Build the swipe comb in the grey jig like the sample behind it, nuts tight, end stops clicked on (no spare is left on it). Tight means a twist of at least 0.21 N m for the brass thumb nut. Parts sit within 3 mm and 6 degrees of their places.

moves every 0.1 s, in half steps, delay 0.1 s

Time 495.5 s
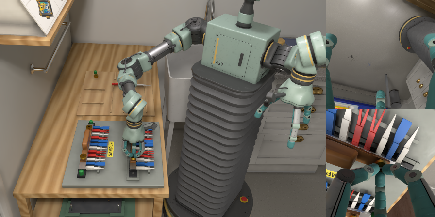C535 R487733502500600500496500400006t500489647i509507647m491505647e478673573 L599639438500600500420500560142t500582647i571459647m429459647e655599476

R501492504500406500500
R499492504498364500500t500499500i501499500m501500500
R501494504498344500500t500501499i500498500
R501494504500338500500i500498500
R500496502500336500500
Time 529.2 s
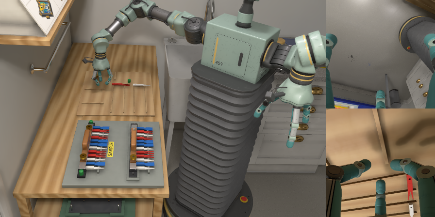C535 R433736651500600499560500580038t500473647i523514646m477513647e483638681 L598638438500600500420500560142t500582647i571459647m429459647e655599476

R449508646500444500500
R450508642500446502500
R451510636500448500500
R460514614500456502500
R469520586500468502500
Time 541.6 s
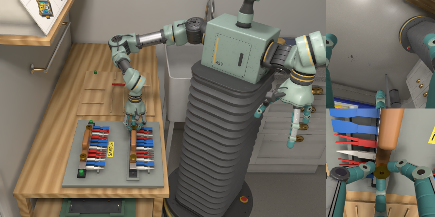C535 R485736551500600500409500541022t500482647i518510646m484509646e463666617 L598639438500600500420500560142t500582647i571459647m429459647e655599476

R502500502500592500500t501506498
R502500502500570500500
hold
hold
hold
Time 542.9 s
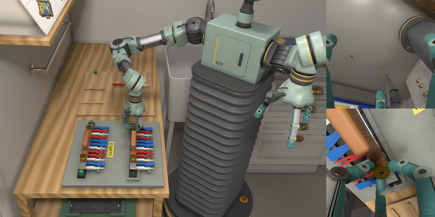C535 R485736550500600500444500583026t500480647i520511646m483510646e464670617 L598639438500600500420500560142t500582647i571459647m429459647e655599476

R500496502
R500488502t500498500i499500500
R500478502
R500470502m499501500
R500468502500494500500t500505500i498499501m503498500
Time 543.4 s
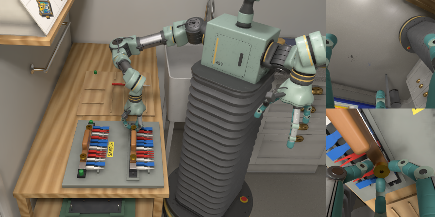C535 R485735550500600500444500583029t500477647i520511646m481511646e464670617 L598639438500600500420500560142t500582647i571459647m429459647e655599476

R500476500500460500500t500512500i491495501m510495500
R498486500500420500500i490495500m509495500
R498492500500386500500t500506500i495497500m504497500
R498496502500368500500t500502499i498499499m501499499
R498498502500362500500t500505498i494497497m506497497
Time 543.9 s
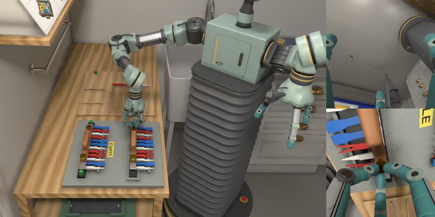C535 R485731550500600501417500555009t500489647i512507647m489506647e462665617 L598639438500600500420500560142t500582647i571459647m429459647e655599476

R500498502500360500500t500501500i498499500m502499500
R500498502500358500500t500502499i497498499m503499499
R500498502500358500500t500504498i494496497m505497497
R500498502500358498500t500498501i501500501m499501501
R500498502500358498500m498501502e496476490
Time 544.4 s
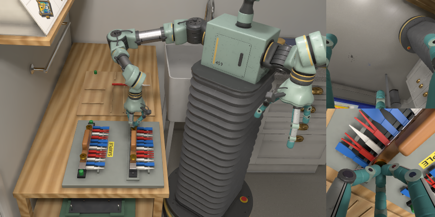C535 R485731550500600500406500467000t500492645i507504645m493504645e461659615 L598639438500600500420500560142t500582647i571459647m429459647e655599476

R502496502500358498500
R500496502500366500500
R502496502500400500500
R500498502500440500500
R502498502
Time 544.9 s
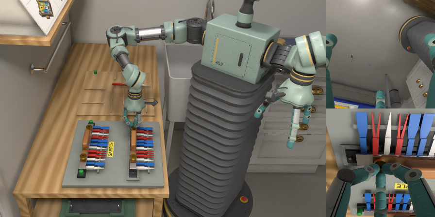C535 R485731550500600500461500408006t500489647i510505647m491506647e460654614 L598639438500600500420500560142t500582647i571459647m429459647e655599476

hold
hold
hold
R500506502
R500514502500508500500
R500514502500546500500
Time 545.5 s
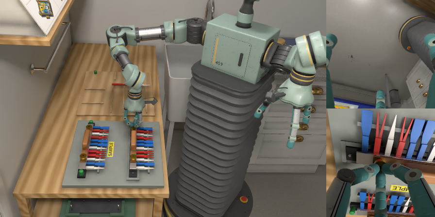C535 R485731550500600500468500405006t500489647i510505647m491506647e460653614 L598639438500600500420500560142t500582647i571459647m429459647e655599476

R502510502500588500500
R502508502500626502500
R502508502500644502500
R500506502500652500500
R500506502500656500500m499500500
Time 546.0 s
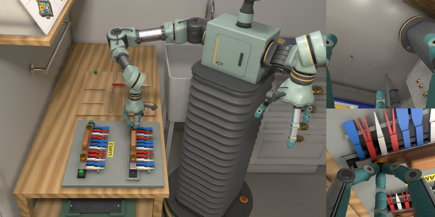C535 R485732550500600500425500434006t500489647i510505646m491505647e461657614 L598638438500600500420500560142t500582647i571459647m429459647e655599476

R500506502500658500500
R500506502500658500500
R500506502500656502500e511548506
R500506502500656502500
R500506502500656502500t500499500
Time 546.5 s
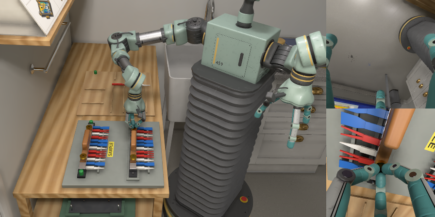C535 R485733550500600500404500528006t500490646i509505646m490506646e462663616 L598639438500600500420500560142t500582647i571459647m429459647e655599476

R500506502500656502500i501501501
R500506502500658500500
R503506504500658500500t500498501
R503506504500658500500m500499501
R503506504500656502500
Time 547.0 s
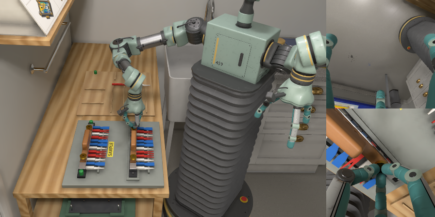C535 R485733550500600500473500596006t500489646i509505646m490506646e464671617 L598639438500600500420500560142t500582647i571459647m429459647e655599476

R502506502500656502500
R502508502500656502500e510526498
R500508502500656500500t500499501i501502501m499498501e508518499
R500508502500656500500e504510497
R500508502500658500500e502504498
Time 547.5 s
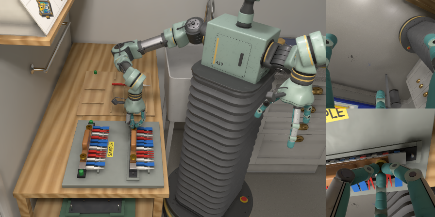C535 R485733550500600500567500574006t500489647i510505647m491506647e466676618 L599638438500600500420500560142t500582647i571459647m429459647e655599476

R501508504500658500500m498498501e503506495
R501508504500658500500i500503501e504506497
R501508504500656500500e505510495
R501508504500656500500m497497501e504506497
R501508504500656500500m496497500e501502496
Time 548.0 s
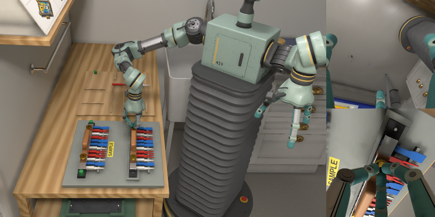C535 R485733550500600500598500482006t500489647i510505647m492506647e466677618 L598639438500600500420500560142t500582647i571459647m429459647e655599476

R501508504500656500500e504510497
R501508504500650500500
R503508504500612500500
R502508502500568500500m499501500
hold
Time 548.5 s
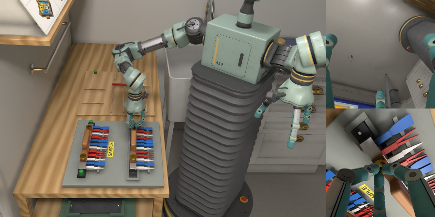C535 R485733550500600500542500409007t500489647i509505647m489503647e467678618 L599639438500600500420500560142t500582647i571459647m429459647e655599476

Rm501502500
Rm502502500
hold
Ri500503500
R503500504
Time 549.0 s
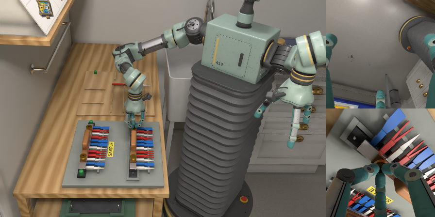C535 R485733550499600500529500404006t500489647i509505647m490506646e467679618 L598638438500600500420500560142t500582647i571459647m429459647e655599476

R503492504500492498500
R502490502500452498500i501502501
R502492502500404498500i501499500
R500492502500366500500t500501500i500498500
R501496504500344500500
R501496504500338500500
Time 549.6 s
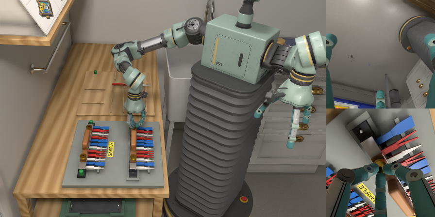C535 R485732550500600500561500421007t500488647i510507647m490506646e466676618 L598639438500600500420500560142t500582647i571459647m429459647e655599476

R500498502500334500500i500499500
R500498502500334500500
R500498502500334500500
R500496502500334498500
R502496502500334498500
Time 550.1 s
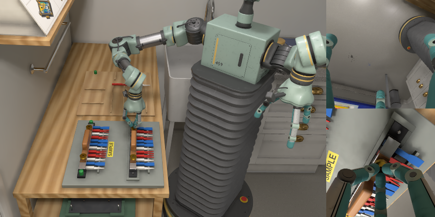C535 R485732550500600500599500516006t500489647i510506647m490506646e463668617 L598639438500600500420500560142t500582647i571459647m429459647e655599476

R502496502500334498500
R502498502500334500500
R500498502500334500500
R500498502500332500500
R500498502500332500500
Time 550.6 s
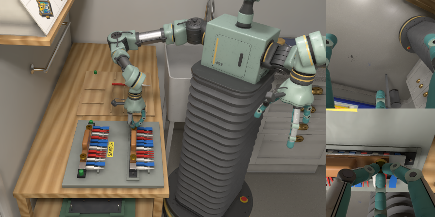C535 R485732550500600500532500595006t500489647i510506647m490506646e461661615 L598639438500600500420500560142t500582647i571459647m429459647e655599476

R500498502500332500500
R500498502500334500500
R502496502500334498500
R502496502500334498500
R502496502500332498500
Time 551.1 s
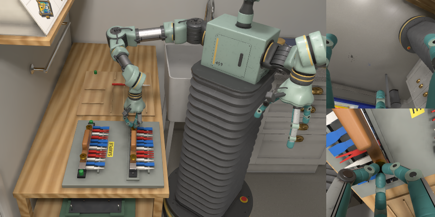C535 R485732550500600500431500572006t500489647i510506647m490506646e460654614 L598639438500600500420500560142t500582647i571459647m429459647e655599476

R500498502500332500500
R500498502500332500500
R500498502500334500500
R500498502500334500500
R500498502500334500500
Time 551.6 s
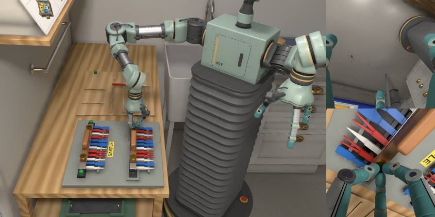C535 R485732550500600500404500472006t500489647i510506647m490506646e460648611 L598639438500600500420500560142t500582647i571459647m429459647e655599476

R500498502500342500500
R500496502500382500500
R502496502500428500500
hold
hold
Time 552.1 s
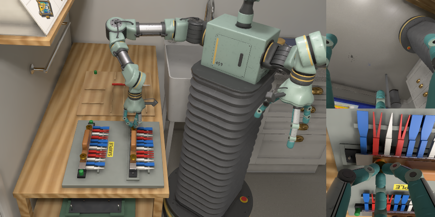C535 R485732550500600500463500407006t500489647i510506647m490506646e460643609 L598639438500600500420500560142t500582647i571459647m429459647e655599476

R500498502
hold
hold
R500506502
R501512504500508500500
R500512502500546500500e501512494
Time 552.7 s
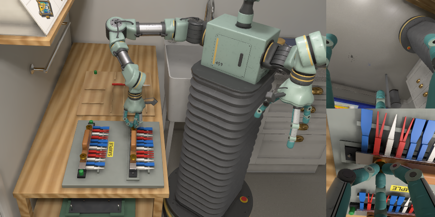C535 R485732550500600500468500405006t500489647i510506647m490506646e460642609 L598639438500600500420500560142t500582647i571459647m429459647e655599476

R500506502500590500500
R500506502500626500500t500499500
R500506502500646500500
R500506502500652500500
R500506502500656500500t500499500
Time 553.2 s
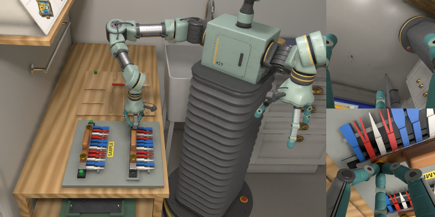C535 R485733550500600500419500442006t500489646i510505646m490506646e460645610 L598639438500600500420500560142t500582647i571459647m429459647e655599476

R501506504500656500500
R501506504500656500500
R501506504500656500500
R503506504500656500500i500502501
R503506504500658502500
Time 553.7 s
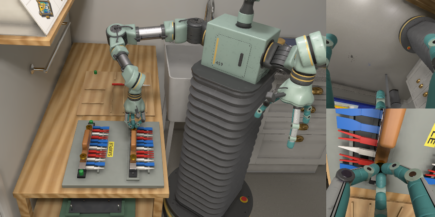C535 R485733550500600500407500537006t500489646i510504646m491506646e460652612 L598639438500600500420500560142t500582647i571459647m429459647e655599476

R503506504500658500500t500499501m500499501
R503506504500658500500i500503501
R503506504500656500500
R503506504500656500500
R500506502500656500500m499498501
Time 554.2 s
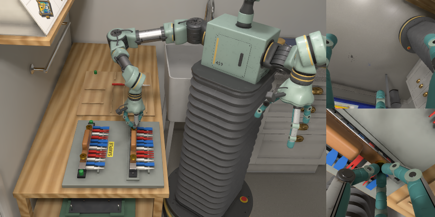C535 R485733550500600500482500598006t500489646i509505647m491507647e461658615 L598638438500600500420500560142t500582647i571459647m429459647e655599476

R500506502500656500500
R500506502500656500500m498497501
R500506502500658500500
R500508502500658502500m497497500
R500508502500658502500
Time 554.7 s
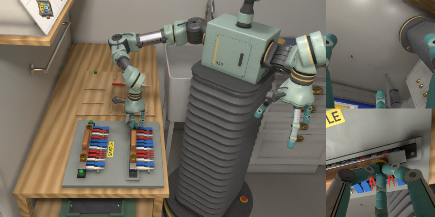C535 R485733550500600500574500567005t500489647i509506647m492507647e462665617 L599639438500600500420500560142t500582647i571459647m429459647e655599476

R500508502502656500500m497496500
R500506502500656500500t500498501
R500506502500656500500i501501501
R501506504500656500500m498500501
R501506504500658500500
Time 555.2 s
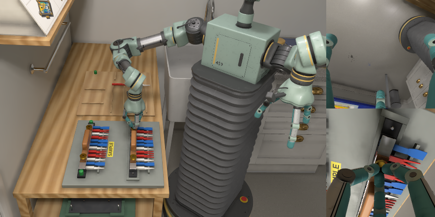C535 R485733550500600500596500473006t500489647i509506647m490503646e464672617 L598639438500600500420500560142t500582647i571459647m429459647e655599476

R501506504500658500500m499501501
R503506504500650500500m499502501
R503506504500612500500
R503506504500568500500m499502501
Rm499503501
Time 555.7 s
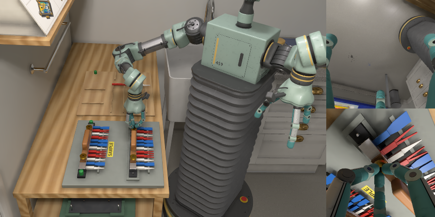C535 R485733550500600500537500407006t500489647i510505647m490503647e467679618 L598639438500600500420500560142t500582647i571459647m429459647e655599476

hold
Rm499503501
Rm499503501
Rm499504501
R502500502
R502494502502492500500
R502492502502452500500
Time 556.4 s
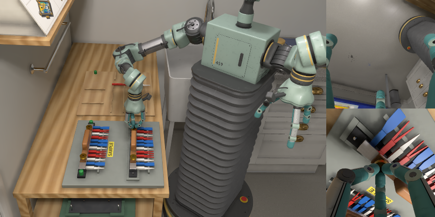C535 R485733550500600500529500404006t500489647i509505647m490505647e468680618 L598639438500600500420500560142t500582647i571459647m429459647e655599476

R502492502500404500500
R500494502500364500500t500500499i501500500m500500499
R501496504500344498500t500501499i500499499m501498499
R501496504500338498500
R500496502500336498500t500501500
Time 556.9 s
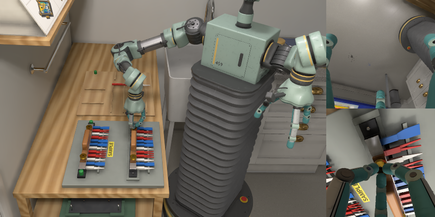C535 R485732550500600501577501436008t500488647i510506647m490507647e465675618 L598639438500600500420500560142t500582647i571459647m429459647e655599476

R500496502500334500500
R500498502500334500500
R500498502500334500500
R502498502500334498500
R502498502500334498500
